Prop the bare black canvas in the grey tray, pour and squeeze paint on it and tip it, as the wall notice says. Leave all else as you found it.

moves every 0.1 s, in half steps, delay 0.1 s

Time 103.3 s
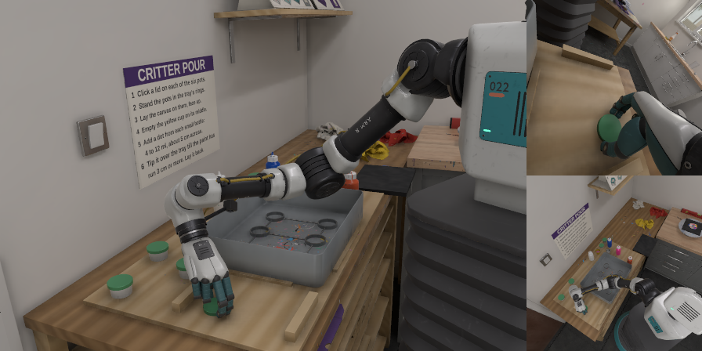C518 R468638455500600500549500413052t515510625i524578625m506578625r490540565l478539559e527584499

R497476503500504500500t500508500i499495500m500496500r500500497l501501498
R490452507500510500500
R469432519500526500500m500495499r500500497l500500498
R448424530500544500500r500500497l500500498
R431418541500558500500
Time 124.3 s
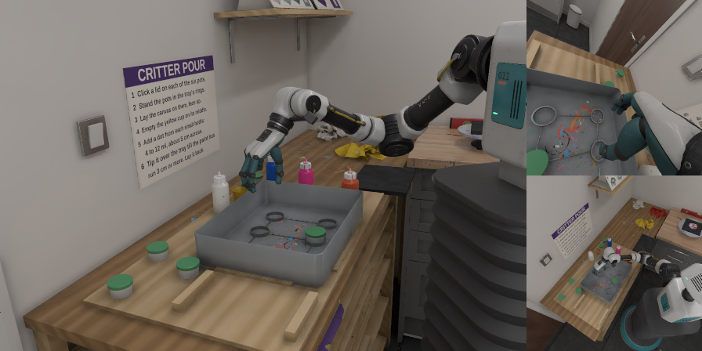C518 R490598518500600500418500443068t515505624i524588625m506588625r490540566l478539559e579577549

B544548520
B542546519
B539542517
B534537516
B528531513
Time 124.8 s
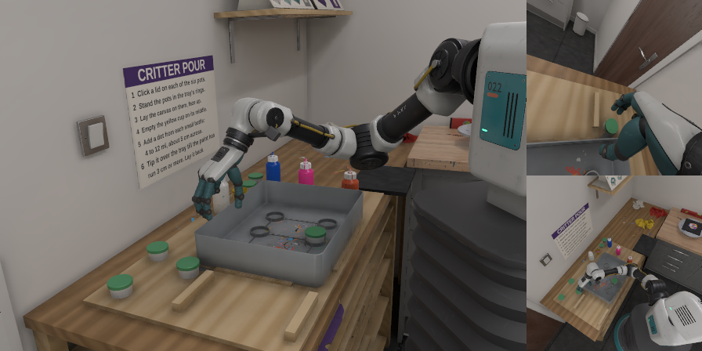C518 R469599484500600500422500438068t515505624i524588625m506588625r490540566l478539559e559577523

B522524510
B515515506
B506506503
hold
hold
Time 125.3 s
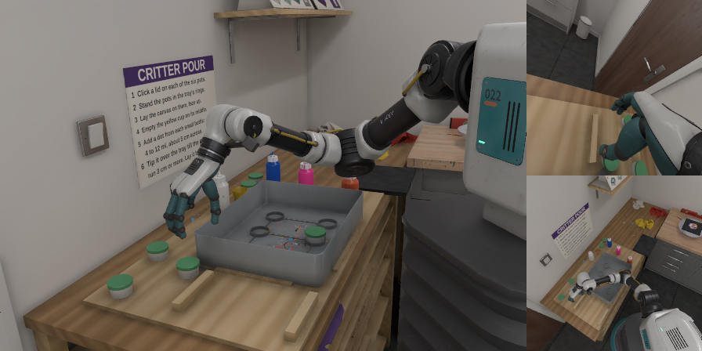C518 R459599466501600500424501435068t515505624i524588625m506588625r490540566l478539559e548576510

hold
hold
hold
hold
hold
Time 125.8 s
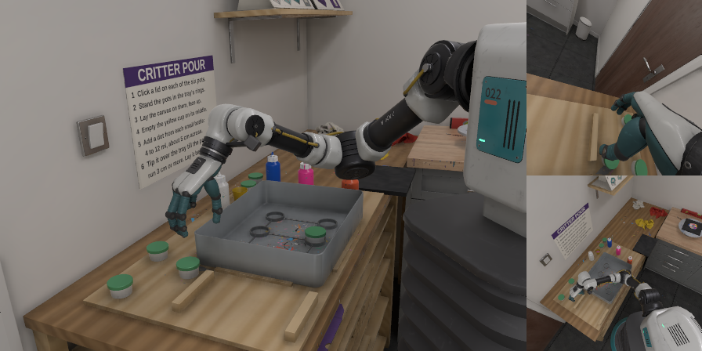C518 R460598467500600500424500435068t515505624i524588625m506588625r490540566l478539559e548577509

hold
hold
hold
R484506518500512500500
R466516542500526500500
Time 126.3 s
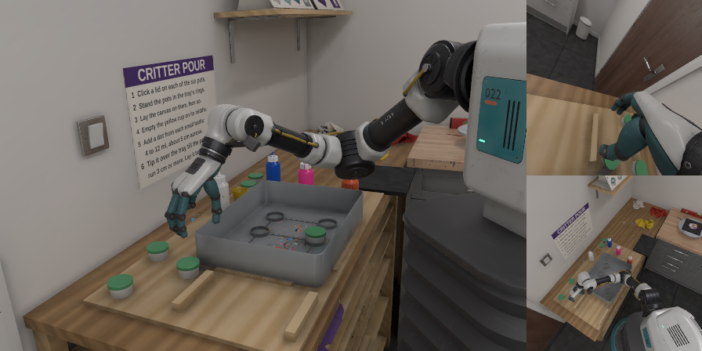C518 R460598467500600500424500435068t515505624i524588625m506588625r490540566l478539559e548577509

R447528566500540500500
R436536582501548502500
R431540589501552502500
R430538592503554501500
R430538592503556501500
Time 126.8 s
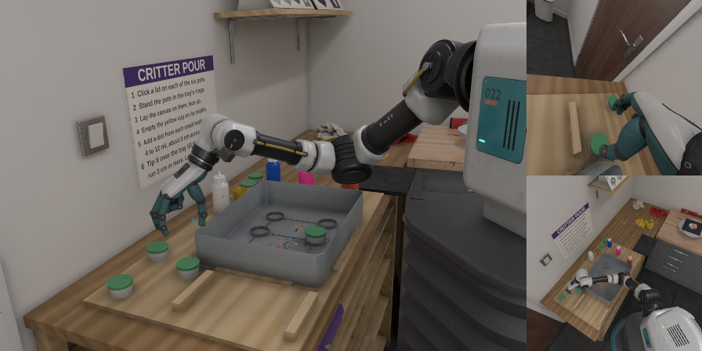C518 R445607486500600499405500468068t515505624i524588625m506588625r490540566l478539559e543580503

R430538592503556501500
R431538589501554502500
R435536585501550502500
R451526566503540501500
R467516544503528501500
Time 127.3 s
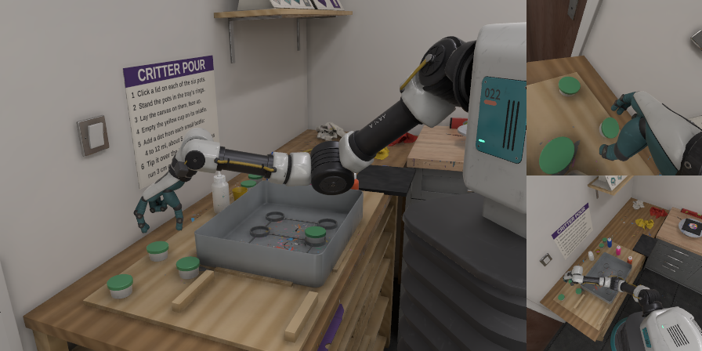C518 R428617509501600499401501513068t515505624i524588625m506588625r490540566l478539559e529578491

R483506521
hold
hold
hold
hold
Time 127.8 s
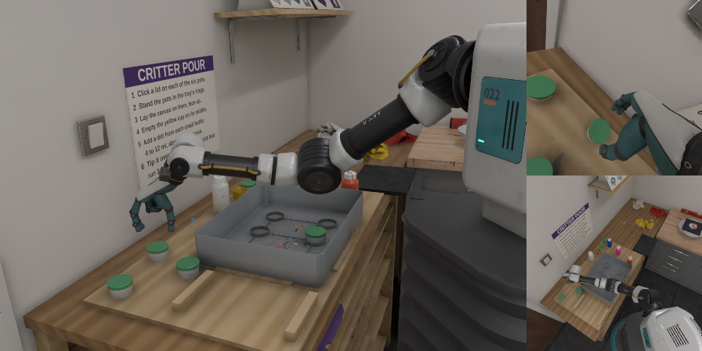C518 R424619513500600500402500521068t515505624i524588625m506588625r490540566l478539559e526576488

R502496499
R502500499
R502516499
R502536499
R502550499
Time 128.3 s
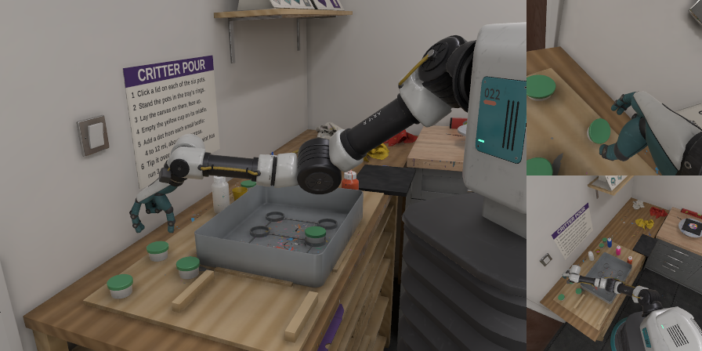C518 R424621513500600500402500521068t515505624i524588625m506588625r490540566l478539559e526576488

R500548500
R501538497
R503524497t500507500i500493500m500494500
R504510498t500513500i500487500m500488500
Ri500487500m500488500
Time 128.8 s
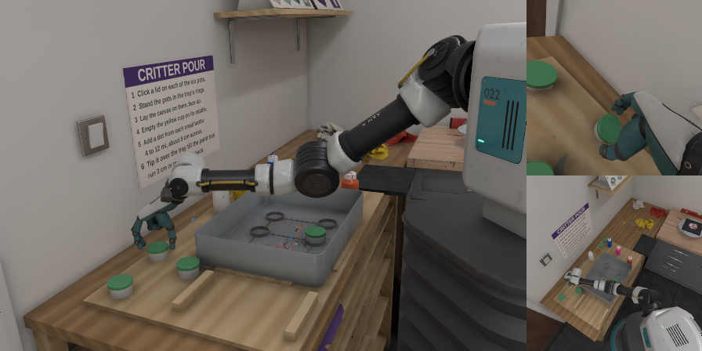C518 R424632513500600500402500521066t515506624i524587625m506588625r490540566l478539559e524577484

Rt500501500i500499500m500499500
Rt501505500i499500500m500500499r500500499
R504496498t501510499i499498500m500499499r500500497l501500497
R505492497500502500500t501512499i499495500m500496499
R510468498500504500500t500510499r500500497
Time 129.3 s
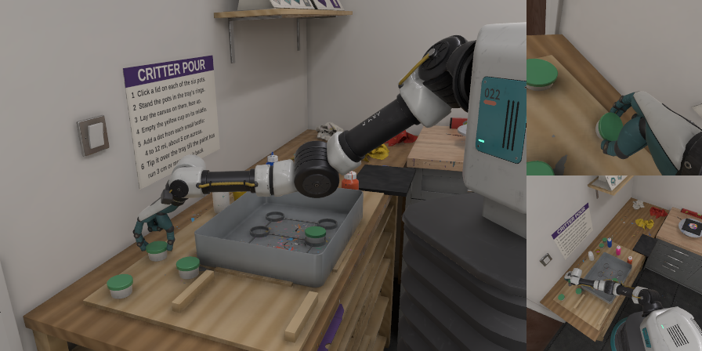C518 R424633513500600500402500521052t515514624i524580625m506581625r490540565l479539559e524577484

R518442501500508500500t500511499i500492499m500493499r500500497l501501497
R538422502501516502500
R558420502500524500500r500500497
R575416501500532500500r500500497l500500498
R590410500500542500500
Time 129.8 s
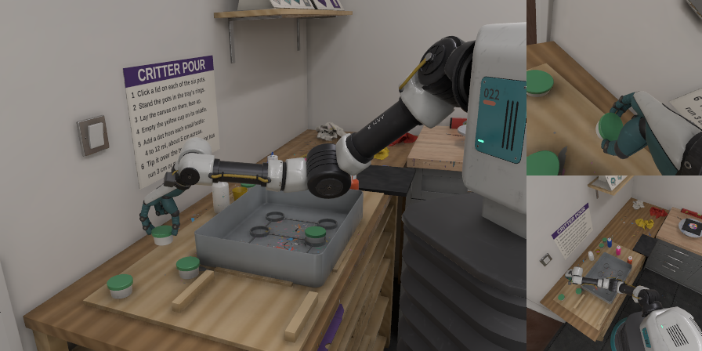C518 R432618514500600500406500534050t515514624i524579625m507580625r490540560l479540554e536581495

R602418502499554498500
R606436502499562498500r500501498l500501498
R606462502499568498500
R603488503499570498500
R601516504499568498500r499501499l500501499
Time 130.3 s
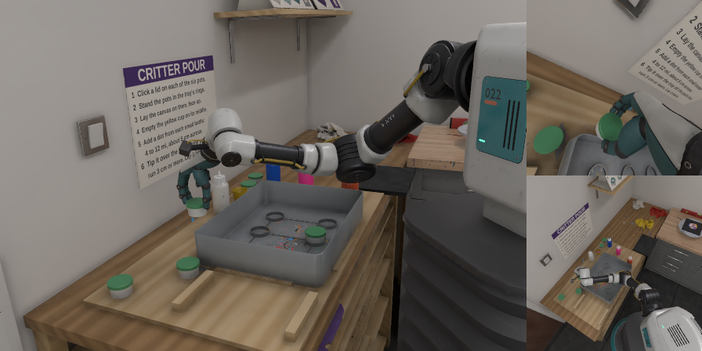C518 R454604514499600500429499571050t515514624i524579625m507580625r491541557l479541552e550578509

R598548503499560498500
R585566503499548498500
R563564502499530498500t501512498r500502499
R538546500499516498500
R515522500
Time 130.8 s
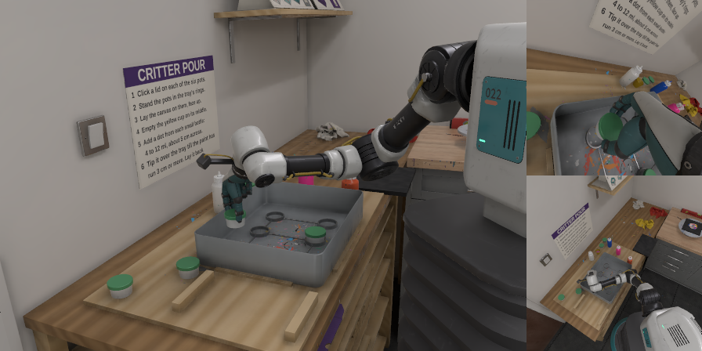C518 R477616516499600500469500595050t515514624i524579625m507580625r490542556l478542551e564580512

R504506498
hold
hold
hold
hold
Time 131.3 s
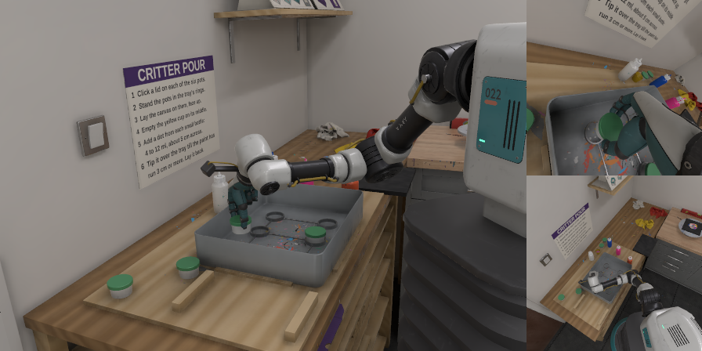C518 R478618516500600500470500595050t515514624i524579625m507580625r490543556l478542551e564581512

hold
hold
hold
R497520499
R497542499
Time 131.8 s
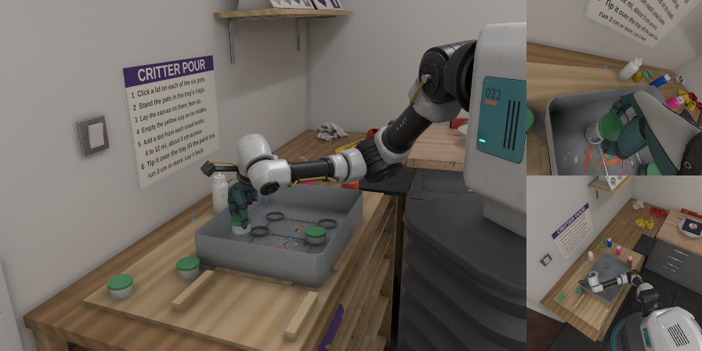C518 R478618516500600500470500595050t515514624i524579625m507580625r490543556l478542551e564582511

R497550499
R499542498
R499532498t502512499
R501524497
R501516497
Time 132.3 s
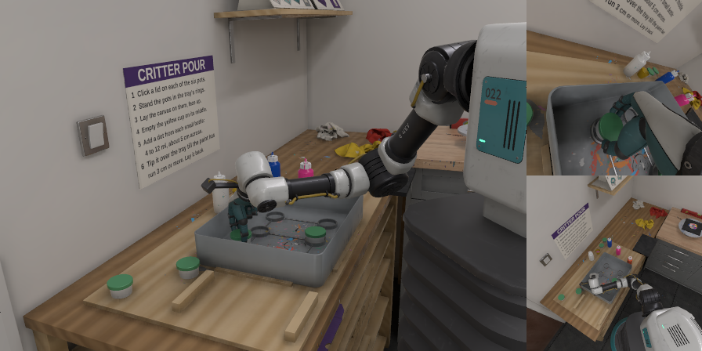C518 R478628516500600500470500595050t515514624i524579625m507580625r490543556l478542551e565588505

R501514497
hold
hold
R501498497
hold
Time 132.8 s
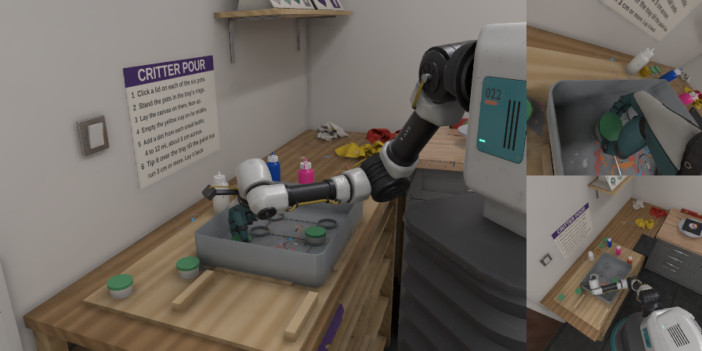C518 R478632516500600500470500595050t516514624i524579625m507580625r490543556l478542551e566589503

hold
hold
Rt500506500i499497500m500497500
Rt500499500i500499500m500499500
Rt500498500i500502500m500502500
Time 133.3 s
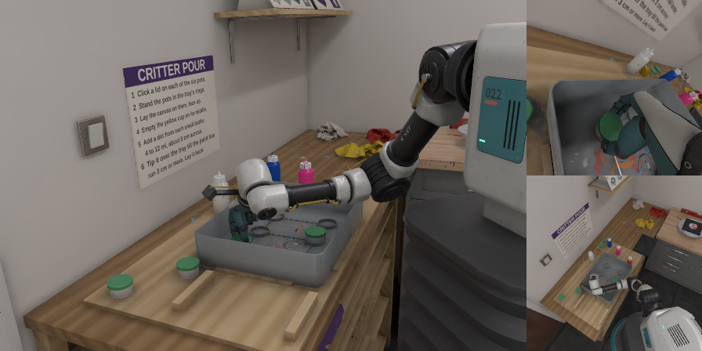C518 R478632516500600500470500595051t516513624i524579625m507580625r490543556l478542551e566589503

Rt500496500i500504500m500504500
Rt500496500i500505500m500505500
Ri500505500
Ri500503500r500499502l500499501
Rr500498506l500498505
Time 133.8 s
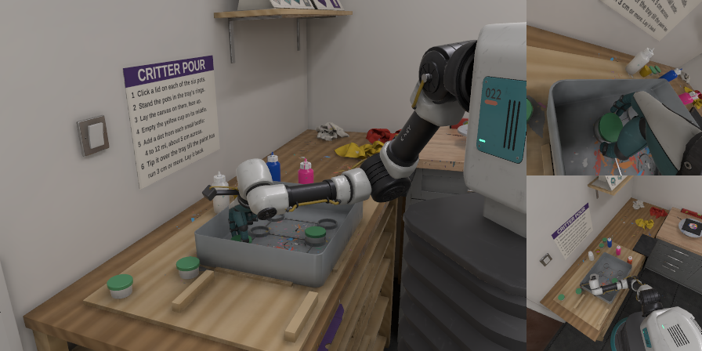C518 R478632516500600500470500595061t515508624i524584625m507584625r490543556l478542551e566589503

R499488498r500498504l500499504
R499470498r500498507l501499506
R499458498t500501500
R501458497r500499505l501499504
R491456491502496499500t500498500i500503500m500503500r500500502l500500502
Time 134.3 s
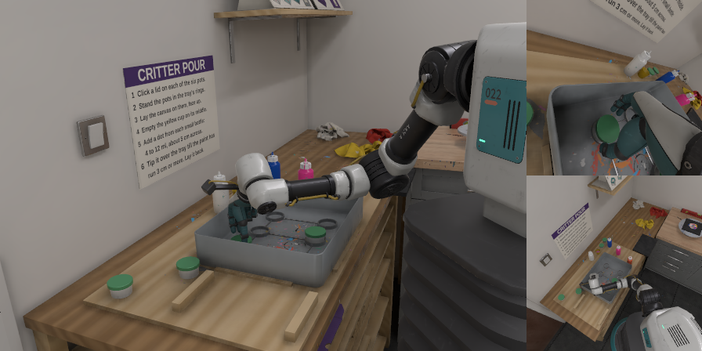C518 R478627516500600500470500595062t515508624i524585625m507585625r490540564l479540557e565587506

R471446480502488499500
R443438462500478500500l500500501
R420434444500466500500
R400444431500454500500t500499500
R389462426500444500500
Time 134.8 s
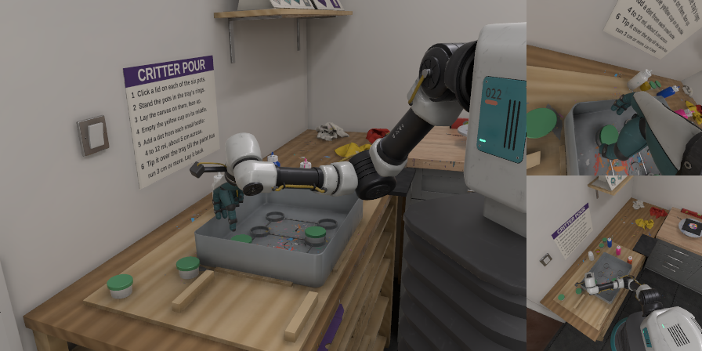C518 R465613508500600500453500588067t515506624i524588625m507588625r490540566l479539560e551590496

R385480423500440500500
R385490423500438500500
R385498421501438502500
R383506422501440502500
R388518424499444503500
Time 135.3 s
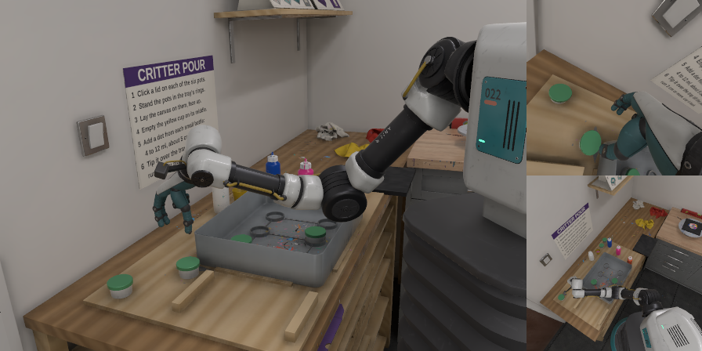C518 R436610489501600500415501553067t515505624i524588625m507588625r490540566l479539560e531587474

R394534428499452503500
R411542440499464503500
R435542455501476502500
R464530475501488502500
hold
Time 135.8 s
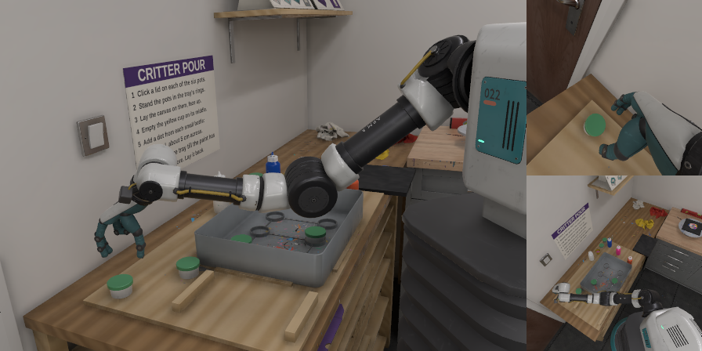C518 R414617474501600500403501524067t515505624i524588625m507588625r490540566l479539560e517577461

R502502499
hold
hold
hold
hold
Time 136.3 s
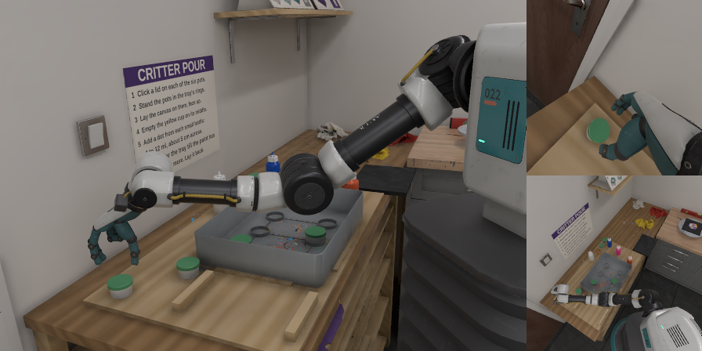C518 R412619473500600500402500522067t515505624i524588625m507588625r490540566l479539560e516576460

hold
R506496499
hold
hold
hold
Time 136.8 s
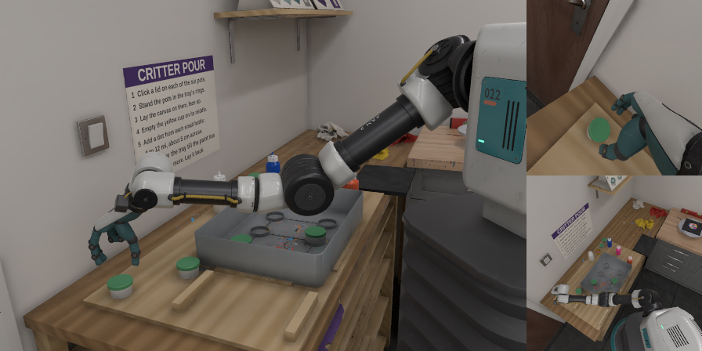C518 R413620473500600500402500522067t515505624i524588625m507588625r490540566l479539560e516576460

R499518498
R499540498
R499552498
R499546498
R501536497
